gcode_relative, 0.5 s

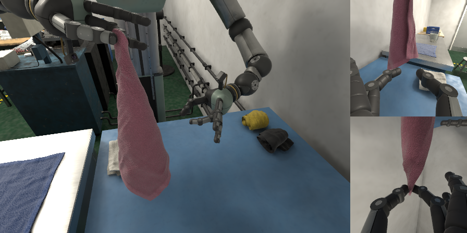R 580 -39 1301, 65 73 -20, -76 63 -16, 0, tips 0 -7 145, 23 78 145, 0 10 148, -23 78 145. L 507 120 1053, 36 -92 -15, -93 -36 -3, 29, tips 0 24 145, 23 -101 130, 0 -22 147, -23 -103 129. Base. Camera 904 4 1378, -77 14 -62, 19 98 -2

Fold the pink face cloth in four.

T1 G91 G1 X0.8 Y-0.2 Z0.0 A0.1 B-0.3 C13.2 S0.0
T2 G91 G1 X1.5 Y1.3 Z-4.1 A-0.9 B-0.2 C-3.8 S29.9
